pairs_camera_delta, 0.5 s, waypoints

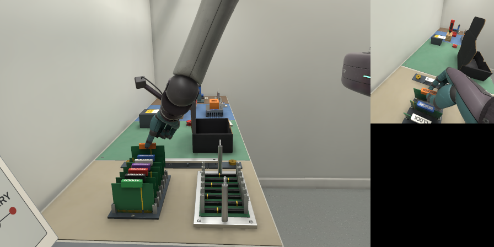R -108 57 785, -47 84 28, 8 -27 96, 0, tips 15 35 124, 17 57 126, 6 44 69, -9 40 61, -21 39 55. Base. Camera 385, -3 -96 -27

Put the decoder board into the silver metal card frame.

position x=+46 y=-66 z=-45 rotation rx=+0.5 ry=+0.6 rz=+0.0 thumb thumb_x=+1 thumb_y=+10 thumb_z=-3 index index_x=+1 index_y=-11 index_z=-4 middle middle_x=+0 middle_y=+0 middle_z=-5 ring ring_x=+0 ring_y=+0 ring_z=-4 little little_x=+0 little_y=+1 little_z=-3 | base forward=+0 left=+0 turn_left=+0.0
